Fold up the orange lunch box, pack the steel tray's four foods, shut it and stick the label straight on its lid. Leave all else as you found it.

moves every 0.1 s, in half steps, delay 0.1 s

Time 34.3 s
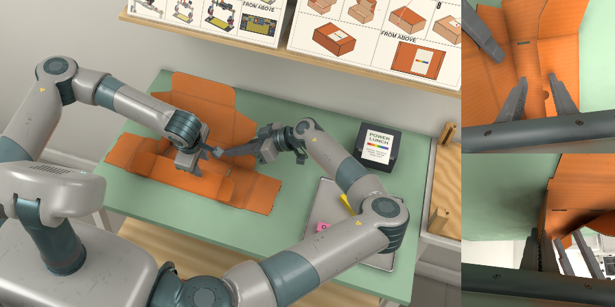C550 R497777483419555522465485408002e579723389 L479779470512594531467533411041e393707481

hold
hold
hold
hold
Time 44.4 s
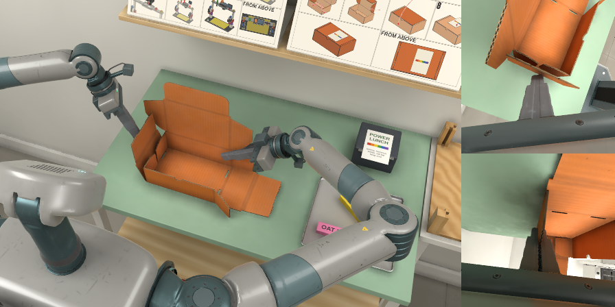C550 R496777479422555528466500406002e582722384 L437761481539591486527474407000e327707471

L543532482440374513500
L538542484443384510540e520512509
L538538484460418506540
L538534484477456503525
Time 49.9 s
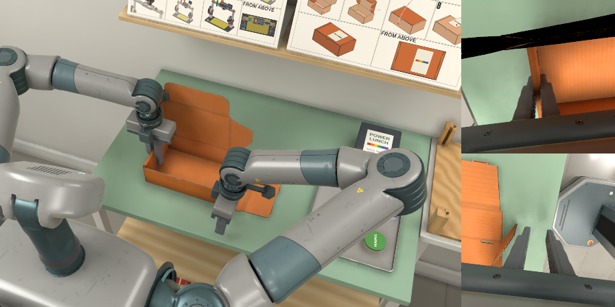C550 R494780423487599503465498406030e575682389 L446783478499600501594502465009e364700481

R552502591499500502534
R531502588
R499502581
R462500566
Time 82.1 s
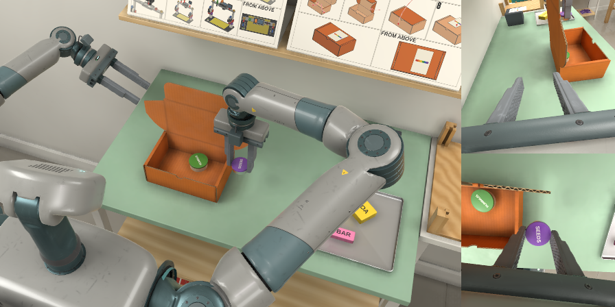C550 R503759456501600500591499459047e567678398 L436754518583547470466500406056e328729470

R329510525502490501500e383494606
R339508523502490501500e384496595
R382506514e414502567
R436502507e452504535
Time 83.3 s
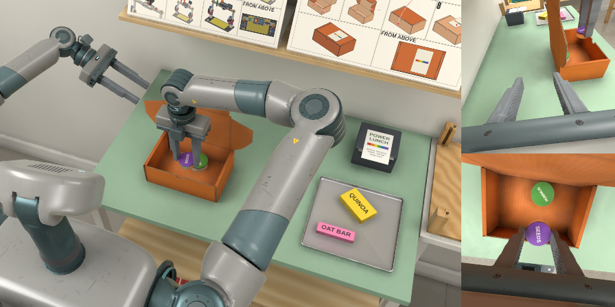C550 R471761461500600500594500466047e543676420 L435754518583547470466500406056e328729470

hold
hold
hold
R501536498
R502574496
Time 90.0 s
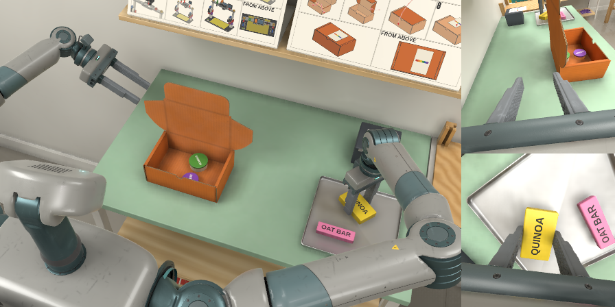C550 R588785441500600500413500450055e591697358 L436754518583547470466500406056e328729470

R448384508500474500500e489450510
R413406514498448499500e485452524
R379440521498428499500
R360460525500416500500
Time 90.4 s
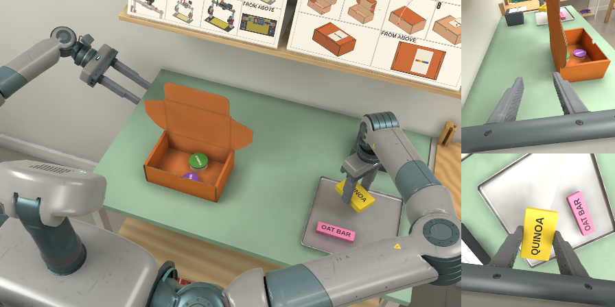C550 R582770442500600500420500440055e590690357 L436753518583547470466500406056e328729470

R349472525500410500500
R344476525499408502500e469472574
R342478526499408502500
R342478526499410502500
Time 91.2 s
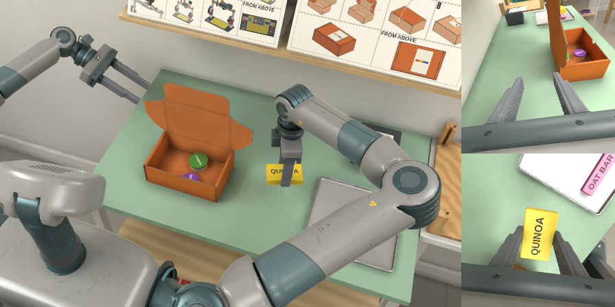C550 R533762451501600500507500400055e579681381 L436754518583547470466500406056e328729470

R341492539502418501500e419490613
R338498544501426503500e409496617
R338502551499432502500e399504619
R339504553499434502500e390506615
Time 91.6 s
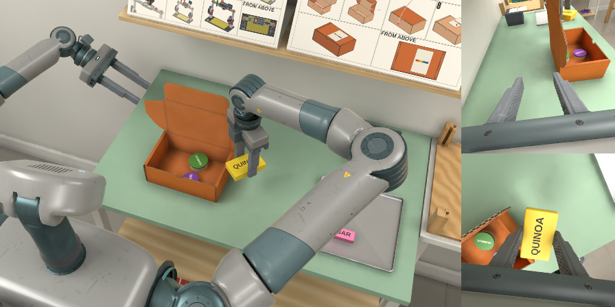C550 R507760457501600500552500415055e567678399 L436754518583547470466500406056e328729470

R339506553502434501500e383512610
R339506553502434501500e378516603
R339506553502434501500e369520597
R347506550502436501500e372522586
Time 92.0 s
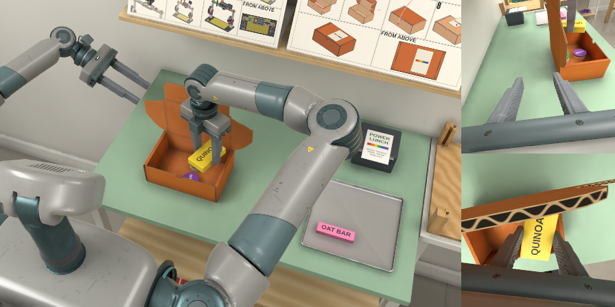C550 R481761467501600500580499440055e548679417 L436754518583547470466500406056e328729470

R388504536501454503500e406520559
hold
hold
hold
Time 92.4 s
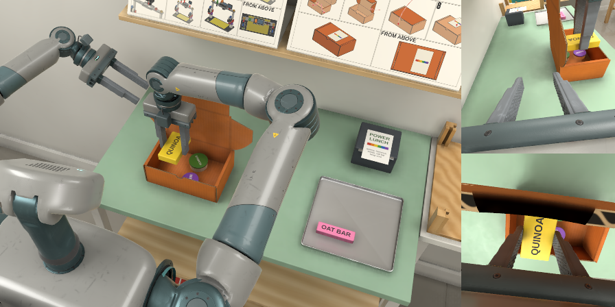C550 R460763473501600499594499465055e531682428 L435754518583547470466500406056e328729470

R501498498
hold
R501518498
R501554498
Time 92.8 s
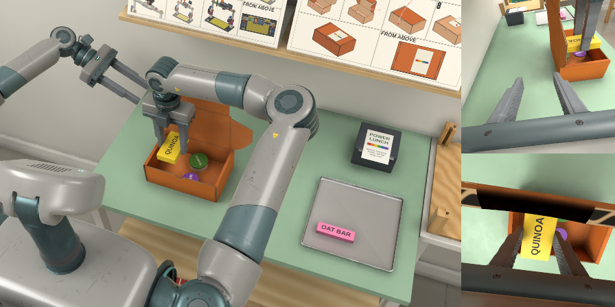C550 R460763474500600500594500466055e531682428 L436754518583547470466500406056e328729470

R502588496
R502608496
R502602496
R500582496
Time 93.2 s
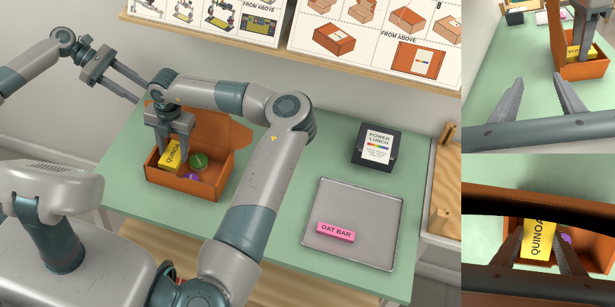C550 R460774474500600499594500465055e531689430 L435754518583547470466500406056e328729470

R500554496e494530508
R500528496
R502510496503500499510
R502504496500500500509
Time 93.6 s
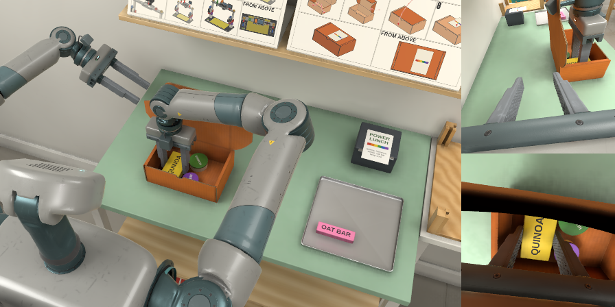C550 R460785473500600500594500465055e531695432 L436754518583547470466500406056e328729470

hold
hold
hold
hold
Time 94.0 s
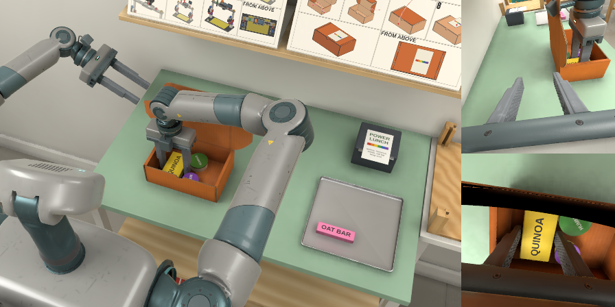C550 R460786473500600500594500466064e531695432 L436754518583547470466500406056e328729470

hold
hold
R503498497
hold
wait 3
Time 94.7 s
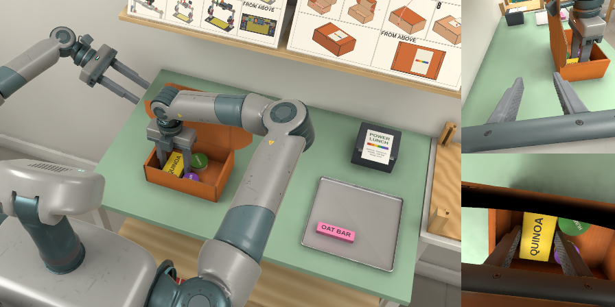C550 R460786473500600500594500465064e531695432 L436754518583547470466500406056e328729470

R501454498
R502408496
R504372495
R514366489
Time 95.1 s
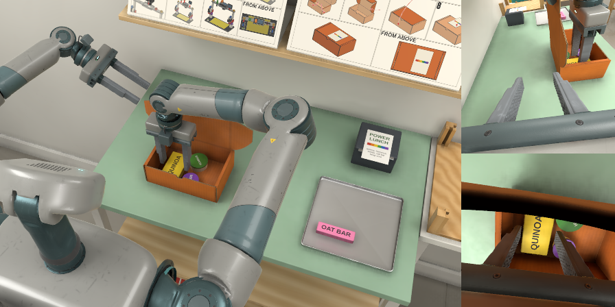C550 R460778473500600500594500465064e531692431 L436754518583547470466500406056e328729470

R548388475500512500500
R588418458500526500500e574446441
R624454443500538500500
R645478435500542500500
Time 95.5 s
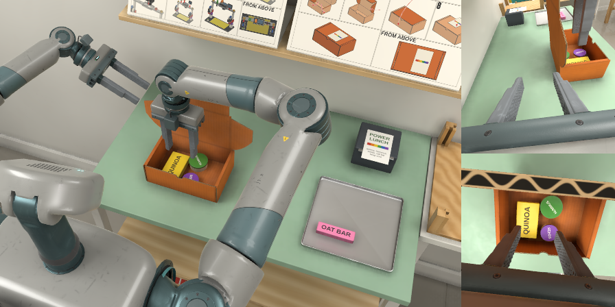C550 R469761469500600500591500458064e538681425 L435754518583547470466500406056e328729470

R653494432500544500500
R655502431498546499500e618502397
R656506429498546499500e612506390
R654506428498546499485e606510383
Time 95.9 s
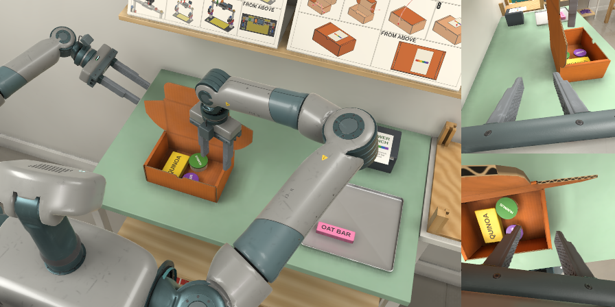C550 R493760459500600501577501437064e558679409 L436754518583547470466500406056e328729470

R653510426498552499500e600516378
R652514423498560499500e593522373
R651520420498568499500e583526371
R649524420498572499500e577532366
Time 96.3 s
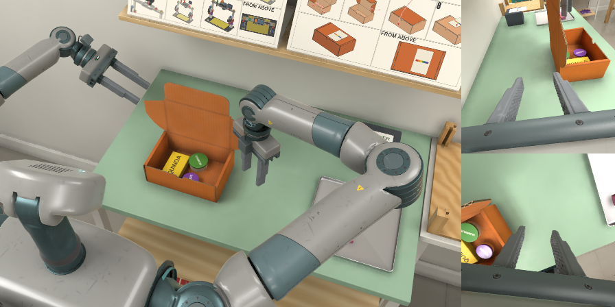C550 R518761447500600500555501416049e575680389 L436754518583547470466500406056e328729470

R648528419500576500500e567538363
R646530416498576499500e557540366
R646530416498578499500
R646528416499578497500
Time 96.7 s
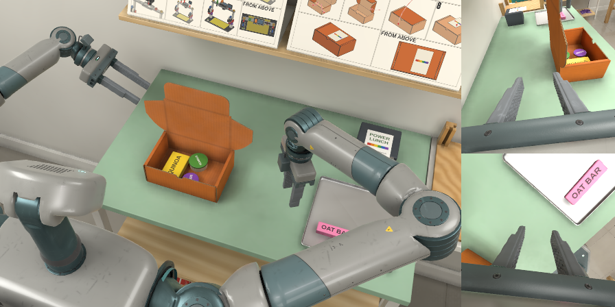C550 R543766435499600500516500401049e587686366 L436754518583547470466500406056e328729470

R644528417499578497500
R638528421499572497500
R598520441498552499500
R555510465
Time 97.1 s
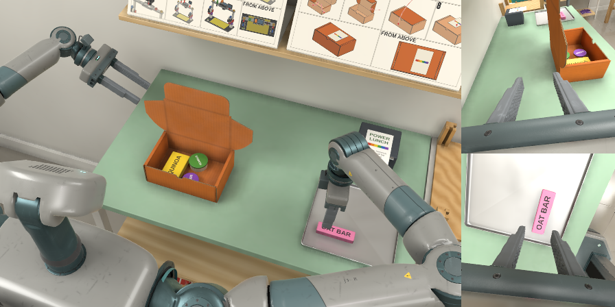C550 R566771422500600500473500404049e593695344 L436753518583547470466500406056e328729470

R519502487501512498500
hold
hold
hold
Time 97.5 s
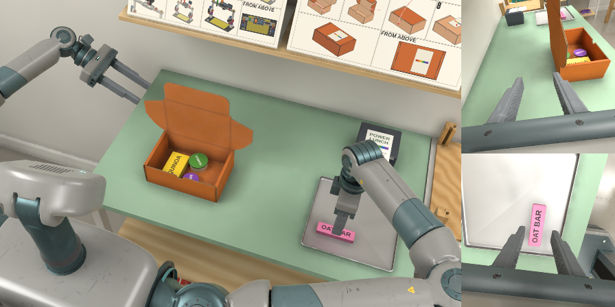C550 R570772419500600500465500406049e594698337 L436754518583547470466500406056e328729470

R500534500500498500500e500500511
R500568500
R500578500
R498562499500498500500
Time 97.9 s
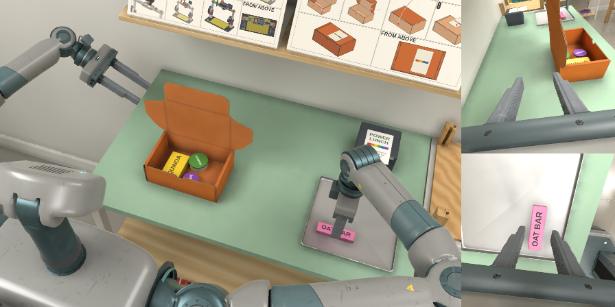C550 R570778419500600500466500406049e594698338 L436754518583547470466500406056e328729471

R498536499
hold
R499506497
hold
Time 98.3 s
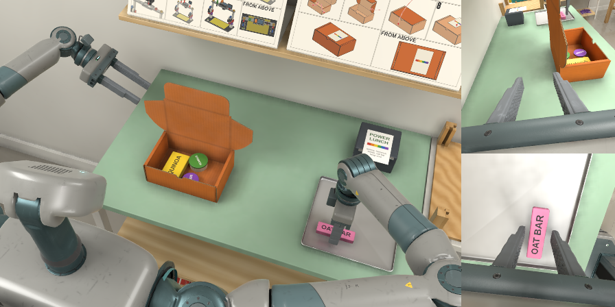C550 R570785420500600500466500406049e594700339 L436753518583547470466500406056e328729470

hold
R498498499500500500474
R498498499
hold
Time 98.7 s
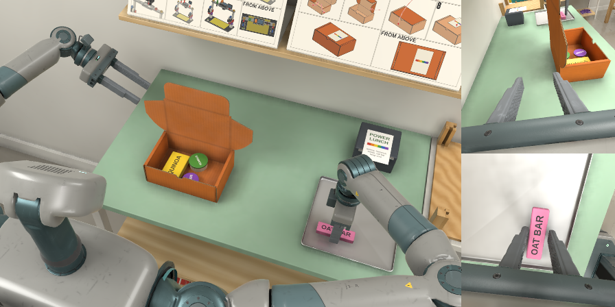C550 R570785419500600500466500406029e594700339 L436754518583547470466500406056e328729470

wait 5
R498498499
hold
R496498498
hold
hold
R498498499
hold
R496470500
R492420503
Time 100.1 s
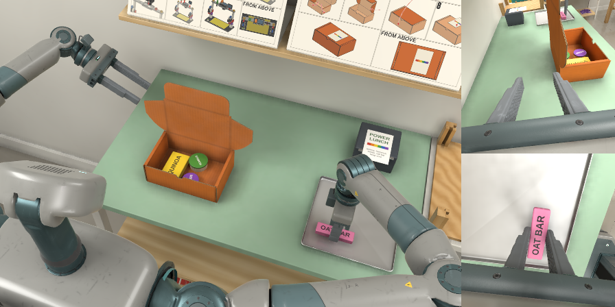C550 R570785420500600500466500406029e594700339 L436754518583547470466500406056e328729471

R467390516500488500500e494456519
R429394536500464500500
R394420556498442499500
R371448570498430499500
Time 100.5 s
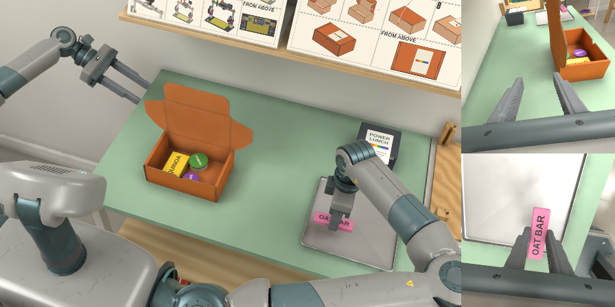C550 R566772422500600501473500404029e593695341 L436753518583547470466500406056e328729470

R358464575500424500500e463448637
R350472576500422500500e455452642
R350472578502422501500e445456644
R350474578501422503500e436466644
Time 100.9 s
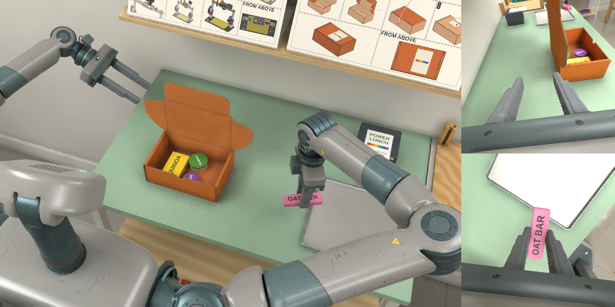C550 R544764434501600500513500401029e588686362 L436754518583547470466500406056e328729471

R350478578501422503500e426470642
R348484577501422503500e417478643
R349490575502420501500e410488639
R347500574502420501500e403496636
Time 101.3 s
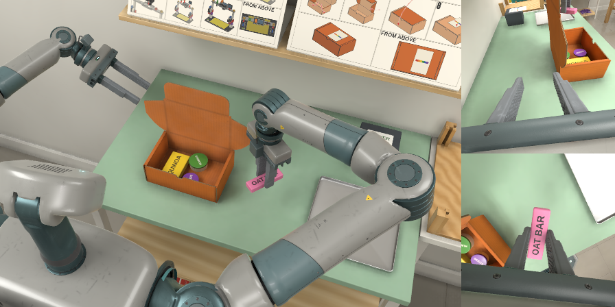C550 R520761447501600500555499416029e577680385 L436754518583547470466500406056e328729470

R348506573502420501500e396506631
R346510572501420503500e390514624
R371510559501432503500e403516599
R418506536
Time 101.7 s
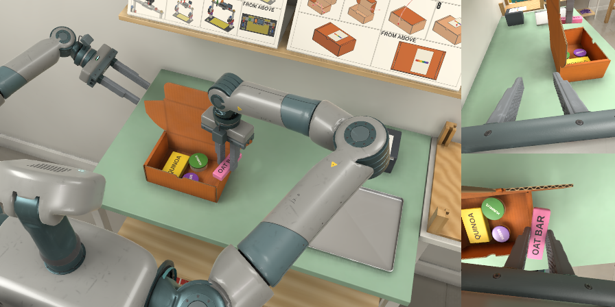C550 R495761460501600500586499449029e560680407 L436754518583547470466500406056e328729470

R462502516502480501500
hold
hold
hold
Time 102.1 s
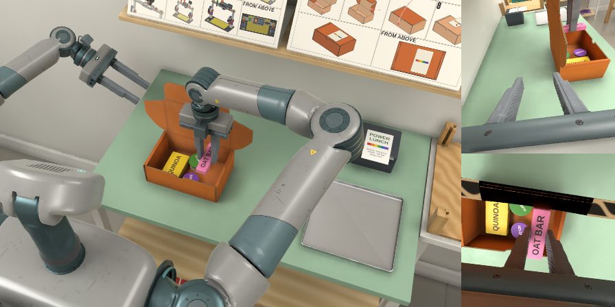C550 R485762464500600500594500466029e552681415 L436754518583547470466500406056e328729470

hold
hold
R503498497
R504498495
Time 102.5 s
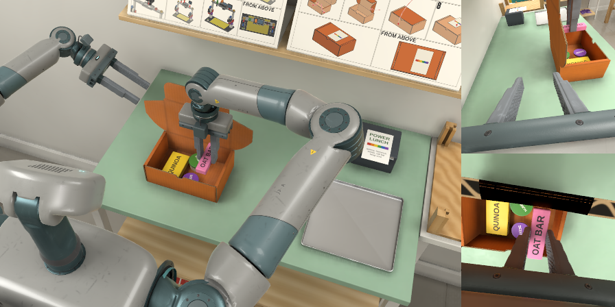C550 R484763465500600500594500466029e552681415 L435754518583547470466500406056e328729470

hold
hold
hold
R501536498
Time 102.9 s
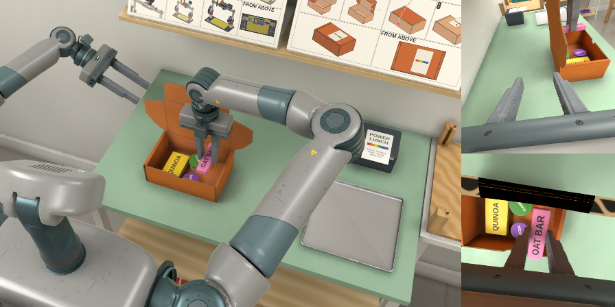C550 R485763464500600500594500466029e552681415 L436754518583547470466500406056e328729470

R503574499
R503606497
R503612499
R502594496
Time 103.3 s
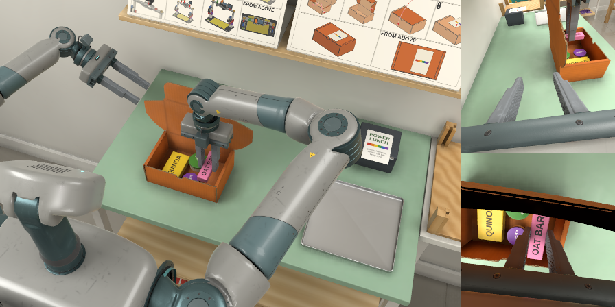C550 R485774465500600500594500466029e553687416 L436754518583547470466500406056e328729470

R500570496e497538512
R500540496e497520507
R501518498502500501510e498510504
R501506498500500500509
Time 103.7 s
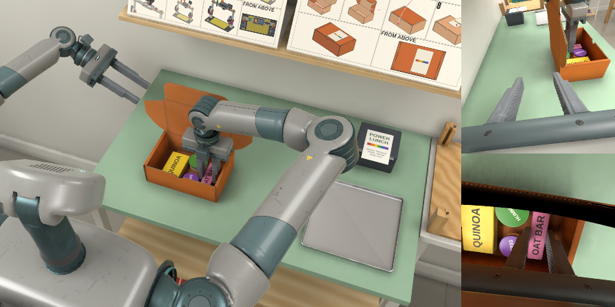C550 R485785464500600500594500466029e552694418 L436754518583547470466500406056e328729470

hold
hold
hold
hold
R502506496 L533498484
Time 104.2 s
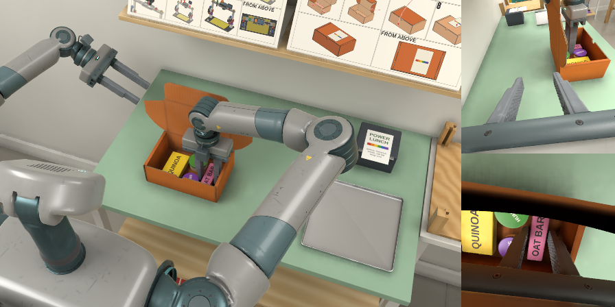C550 R485786465500600500594500466038e552694419 L436754518583547470466500406056e328729470

R502514496 L565498472
R502516496 L594498461
L593498454e538504517
L551498433e496502498
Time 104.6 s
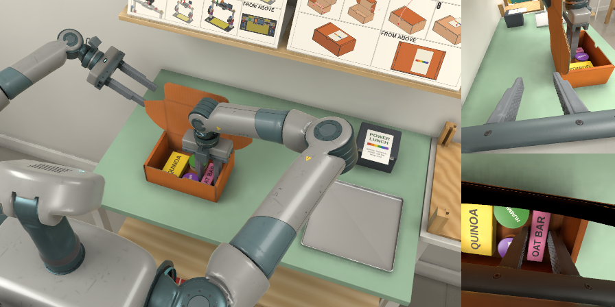C550 R485787464500600500594500466038e552695419 L443754515583547470466500406056e331730472

L507498411e454498480
L497498403
L518498405
L558496418
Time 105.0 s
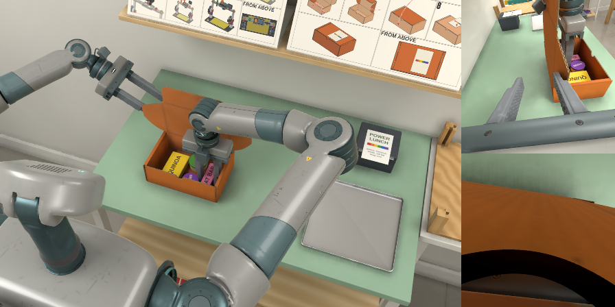C550 R485787464500600500594500466038e552695419 L449754503583547471467500406056e327730470

L588496434
L581494455
L556496477e537502516
Le519494511
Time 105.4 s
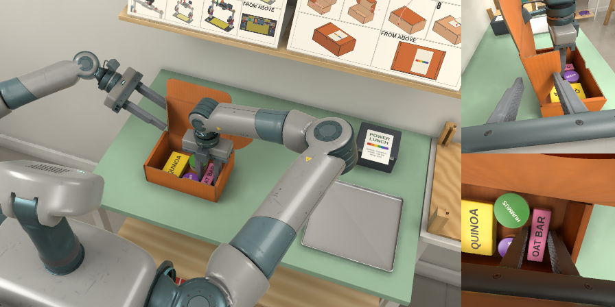C550 R485787464500600500594500466038e552695419 L459754492583547470466500406056e330731471

L512498497
hold
L503498499500500500460
L503498499500500500460
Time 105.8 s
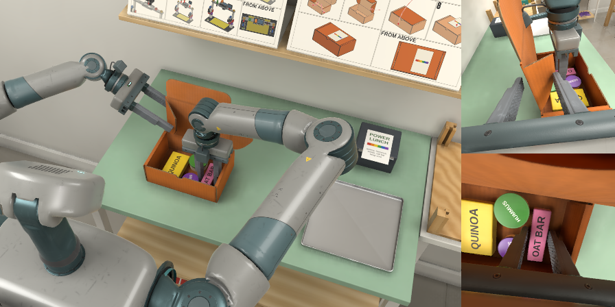C550 R485787464500600500594500466038e552695419 L462754491583547470466500406056e331730472

L503498499500500500461
hold
hold
hold
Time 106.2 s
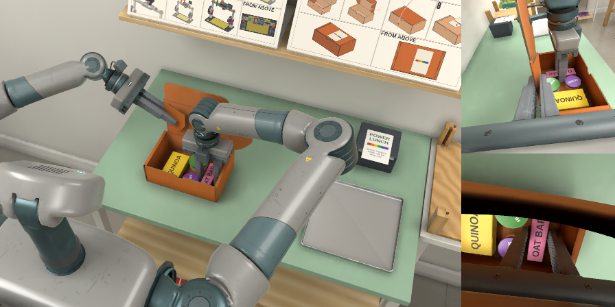C550 R485787464500600500594500466038e552695419 L462753491583547469465500406007e332730472

R501466494
R499422488
R495380487
R497364483501502503500e504424476
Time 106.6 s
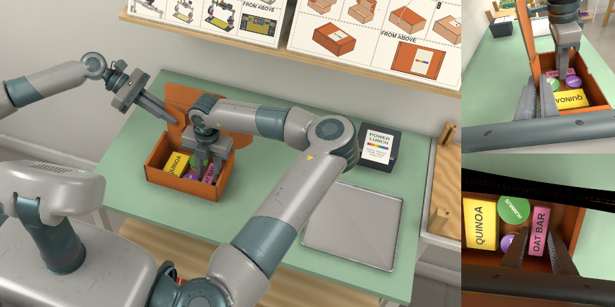C550 R485781464500600500594500466038e553693418 L462753491583547469465500406007e332730472

R509374475498516510500e524436460
R525392467493534521500
R547424457486560536500
R565448452481580548500
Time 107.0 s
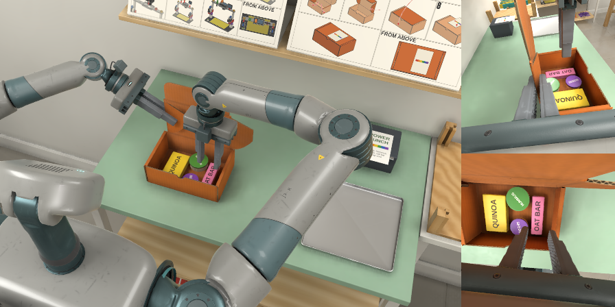C550 R486761460493600499589505455038e557682412 L462753491583547469466500406007e332730472

R577466449479594558500e628552360
R582472449477600562500e625562341
R585472452476602564500e614564325
R585472457476602564500e597566320
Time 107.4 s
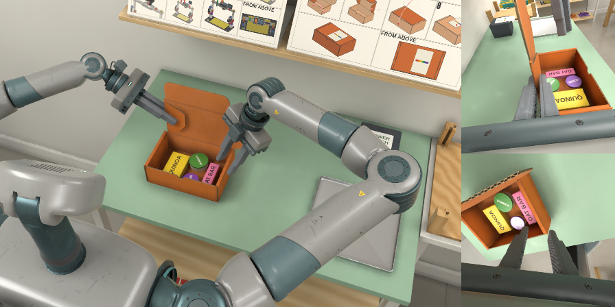C550 R498755452462592500551521416038e576688391 L462753491583547469465500406007e332730472

R584474467476604564500e580568319
R583478484476600564518e559564332
R581490529479578567500e535572395
R577502578484554570500e513578471
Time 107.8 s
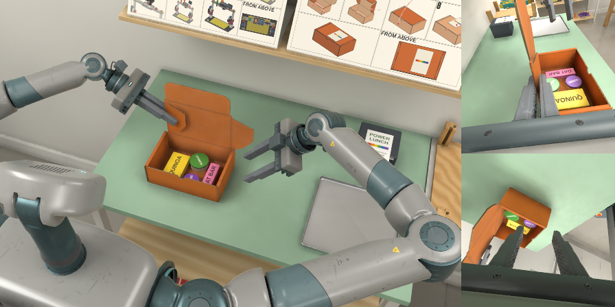C550 R512751448436574519490516402056e591698361 L463753491583547470466500406007e332730472

R571512621490532563500e495572541
R565516645494522552500
R554510655499512532500
R540504651
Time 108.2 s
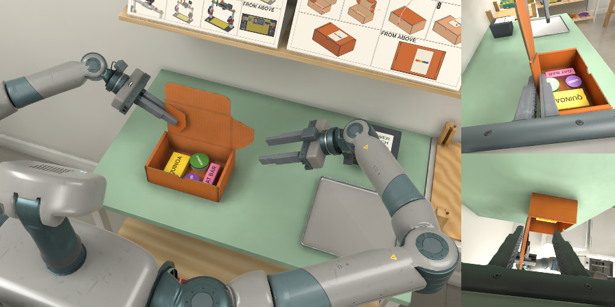C550 R524753467419551528468501405056e591710361 L463753491583547469466500406006e332730472

R496500618502502505500
R448498582e463502589
R411498553
R401496531
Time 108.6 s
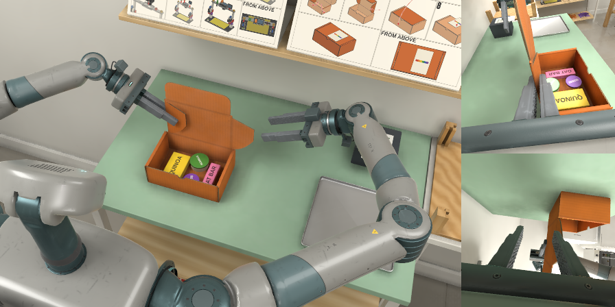C550 R523754485417547530466499406056e585714379 L463753491583547469465500406006e332730472

R416498482
R437498435
R438498422
R425496438e514488473
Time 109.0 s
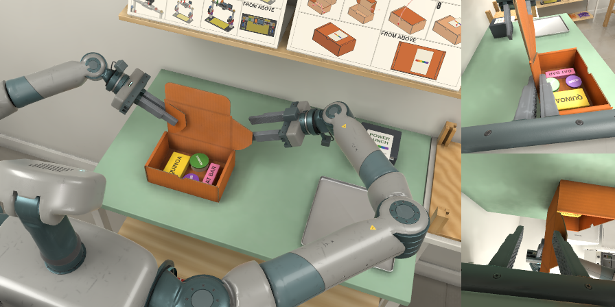C550 R511754483417547531465500406055e584713380 L462753491583547468464500407007e332730472

R402496474
R392496502
R411498513
R443498514500500500460
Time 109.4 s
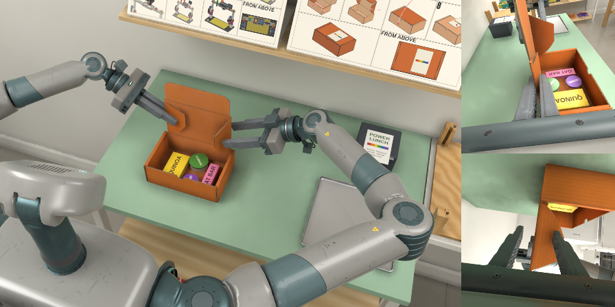C550 R496753479417547530466500406056e585711379 L462753491583547469465500406006e332730472

R474498508500500500460
R489498504500500500460
R496498500500500500491
R496498500500500500495
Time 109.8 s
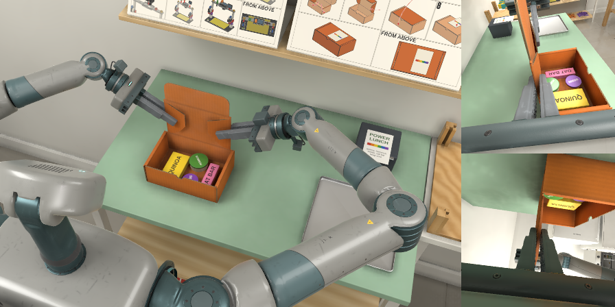C550 R492753480417547530466500406010e583711383 L462753491583547469465500406007e332730472

R496498498500500500490
hold
hold
hold
